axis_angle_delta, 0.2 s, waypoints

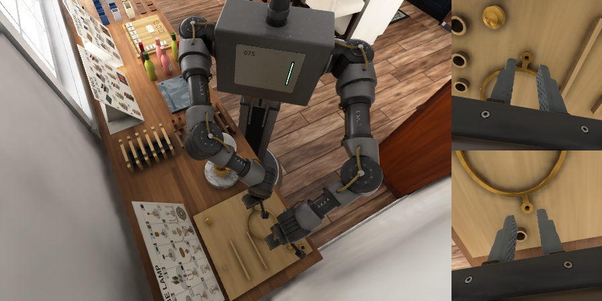R 450 60 64, 0 0 -100, 65 -76 0, 27. L 581 170 64, 0 0 -100, 65 -76 0, 27. Base. Camera 774 3 1079, -48 -10 -87, -22 98 0

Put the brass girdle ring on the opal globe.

right position: 0.0 0.0 -1.2
left position: 0.0 -0.1 -1.2
base: 0.0 0.0 0.0
